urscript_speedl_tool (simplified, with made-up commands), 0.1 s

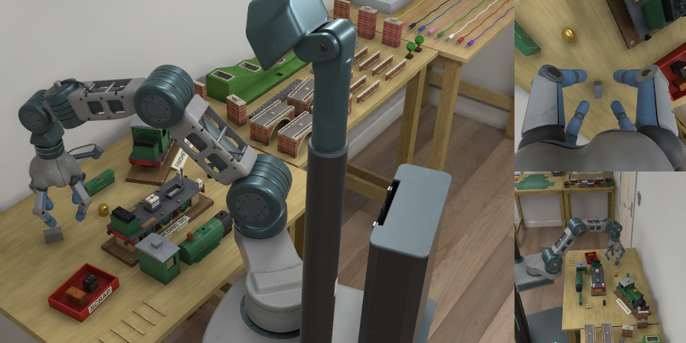R -447 1033 1226, 1 100 -1, -44 0 -90, 67, tips 0 -43 157, 43 0 157, 0 43 157, -43 0 157. Base. Camera 1121, 0 60 80, 100 1 0

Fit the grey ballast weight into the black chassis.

speedl(in_tool([-0.074, 0.054, 0.092, 0.00, 0.00, 0.00]), a=5)
rq_move(148)
set_thumb([0.000, 0.000, 0.000])
set_index([0.000, 0.000, 0.000])
set_middle([0.000, 0.000, 0.000])
set_ring([0.000, 0.000, 0.000])
set_base([0.000, 0.000, 0.00])
